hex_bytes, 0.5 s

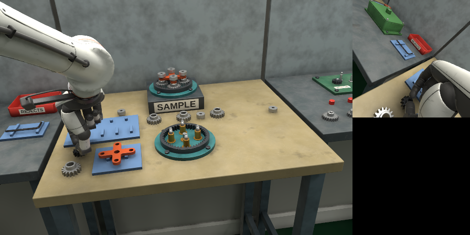R -267 418 648, -2 100 3, -52 -3 85, 1, tips 24 49 154, 26 81 157, 9 61 99, -14 57 89, -30 56 80. Base. Camera 1289, -3 47 88, 100 6 0

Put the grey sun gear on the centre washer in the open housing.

42A65E6107E98016CBFFF8008008008008008008018067B980880F7B87F38127CB800800800
